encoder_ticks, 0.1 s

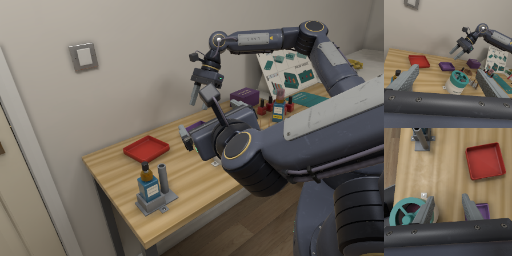R joints 45 48 70 80 139 -70 -49, 559 -210 194, 17 47 -87, 94 -34 0, 52. L joints 9 -15 -4 139 84 51 68, 368 121 323, 63 -76 -16, -70 -65 30, 110. Torso joints 502. Base. Camera 162 572 564, 43 -77 -47, -89 -45 -7
2561,2592,2842,2959,3630,1253,1490,52,2156,1880,2007,3633,3002,2631,2819,110,502,0,0,2048

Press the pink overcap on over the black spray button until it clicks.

2641,2619,2845,2979,3613,1242,1384,52,2156,1880,2007,3633,3003,2630,2819,110,502,0,0,2048
